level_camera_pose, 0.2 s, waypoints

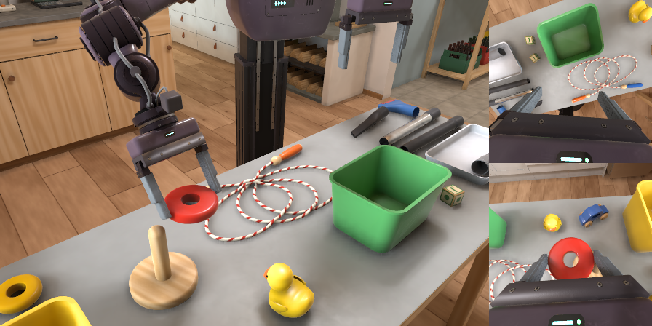R -88 375 499, 39 82 -42, -74 1 -67, 89. L 248 224 754, 0 100 0, -95 0 -31, 110. Camera 543, 0 52 85, 100 0 0
R478594375539582458426501433089 L562556438500600500405500469110

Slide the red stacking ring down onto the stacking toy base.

R468594371536582456422501438079
